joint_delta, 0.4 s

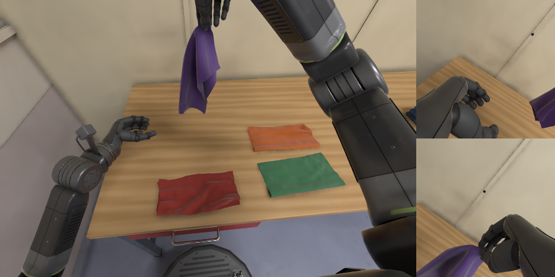R joints 93 14 -49 99 37 -111 54, 527 -44 1248, 31 0 -95, 95 1 31, 0, tips 15 46 121, 22 58 125, 4 57 125, -12 53 121, -28 54 109. L joints 6 25 -8 127 28 -49 80, 482 140 982, 44 -83 -35, -88 -47 0, 43, tips 15 -18 124, 21 -76 126, 4 -76 125, -12 -77 122, -28 -78 110. Torso joints 303. Base. Head -6 49. Camera 85 -7 1389, 63 -7 -77, -10 -99 0

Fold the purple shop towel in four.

Rt503514494i499489496m500493497r500501500l500501500 L500500500500500500500501t500500500i500500500m500500500r500500500l500500500 B500500500
